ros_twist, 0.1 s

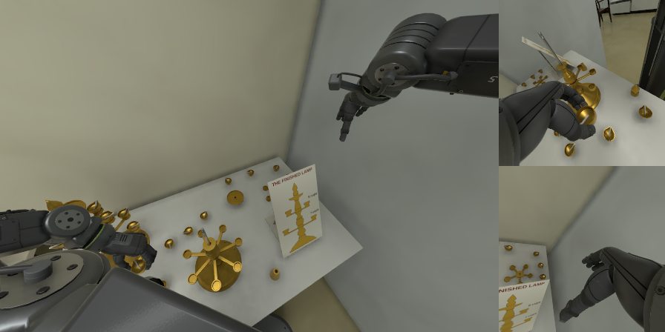R 556 -82 1205, 0 0 -100, 100 0 0, 81, tips 13 -10 103, 18 89 104, 3 90 105, -11 90 102, -24 88 86. L 148 345 931, -28 -8 -96, -57 82 10, 30, tips 13 -16 104, 20 -58 105, 6 -58 105, -8 -36 47, -18 -35 43. Base. Camera 129 27 1441, 66 22 -72, 32 -95 0

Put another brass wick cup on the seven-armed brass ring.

right_twist: {linear: {x: 0.000, y: 0.000, z: 0.000}, angular: {x: 0.00, y: 0.00, z: 0.00}}
right_gripper: {position: 0.081}
right_thumb: {thumb_x: 0.000, thumb_y: 0.000, thumb_z: 0.000}
right_index: {index_x: 0.000, index_y: 0.000, index_z: 0.000}
right_middle: {middle_x: 0.000, middle_y: 0.000, middle_z: 0.000}
right_ring: {ring_x: 0.000, ring_y: 0.000, ring_z: 0.000}
right_little: {little_x: 0.000, little_y: 0.000, little_z: 0.000}
left_twist: {linear: {x: 0.218, y: -0.087, z: 0.016}, angular: {x: -0.09, y: -0.04, z: -0.23}}
left_gripper: {position: 0.015}
left_thumb: {thumb_x: 0.000, thumb_y: 0.000, thumb_z: 0.000}
left_index: {index_x: 0.000, index_y: 0.000, index_z: 0.000}
left_middle: {middle_x: 0.000, middle_y: 0.000, middle_z: 0.000}
left_ring: {ring_x: 0.000, ring_y: 0.000, ring_z: 0.000}
left_little: {little_x: 0.000, little_y: 0.000, little_z: 0.000}
cmd_vel: {linear: {x: 0.000, y: 0.000}, angular: {z: 0.00}}
